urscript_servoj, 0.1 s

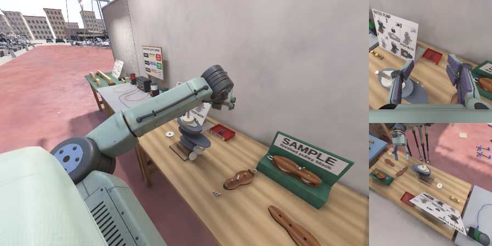R joints -94 105 64 111 -76 -67 134, 743 302 1123, 77 28 -58, 33 -94 0, 76. Torso joints 618. Base. Head 41 32. Camera 224 59 1369, 64 56 -53, 66 -75 0
servoj([-1.6474, 1.8317, 1.1197, 1.9452, -1.3333, -1.1707, 2.3435])
rq_move(93)
set_torso([0.618])
set_base([0.000, 0.000, 0.0000])
set_head([0.7192, 0.5640])

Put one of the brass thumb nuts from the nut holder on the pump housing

servoj([-1.6465, 1.8316, 1.1206, 1.9445, -1.3330, -1.1704, 2.3437])
set_base([-0.004, 0.024, -0.0091])
set_head([0.7181, 0.5640])
